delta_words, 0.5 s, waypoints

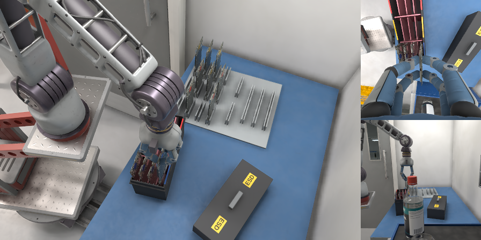R -50 660 325, -3 100 1, 96 3 -29, 0, tips 18 -8 146, 18 8 146, -18 8 146, -18 -8 146. Base. Camera 916, 0 84 54, 100 0 0

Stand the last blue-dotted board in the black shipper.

R right 1 down 90 tipaway 0 close 1t500513493i500482491m500480490r500520490
